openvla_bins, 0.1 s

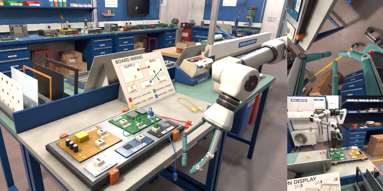R 141 212 658, -44 89 15, 81 46 -37, 25, tips 0 -19 199, 17 9 199, -16 9 199. Base. Camera 1377, 2 -93 -37

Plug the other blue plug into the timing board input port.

129 132 138 128 148 133 37 128 128 128 128 128 128 128 128 128 128 128 128
